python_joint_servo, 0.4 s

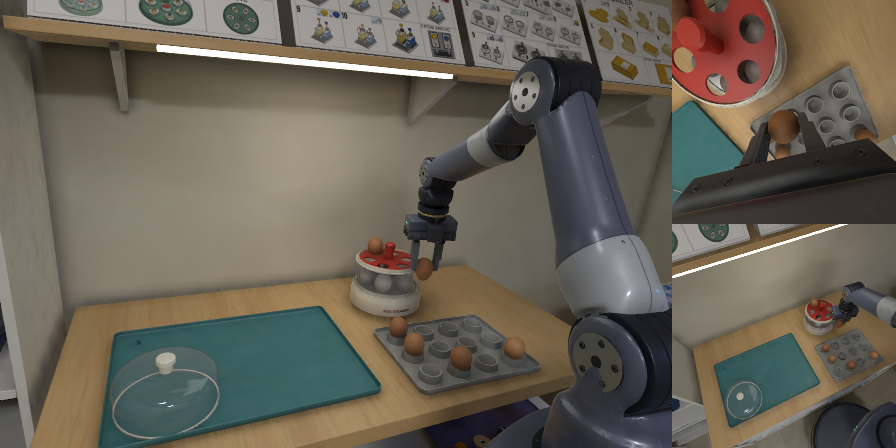R joints 22 41 74 -1 61 11, 546 -199 165, 6 -4 -100, -53 -85 1, 41. Torso joints 572. Base. Camera -58 563 540, 75 -60 -29, -61 -79 7
arm.servo_j([0.380, 0.723, 1.293, -0.024, 1.056, 0.194])
arm.gripper.move(0.041)
torso.move(0.572)
base.move(0.000, 0.000, 0.000)

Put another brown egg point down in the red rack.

arm.servo_j([0.300, 0.888, 0.881, -0.020, 1.302, 0.235])
arm.gripper.move(0.037)
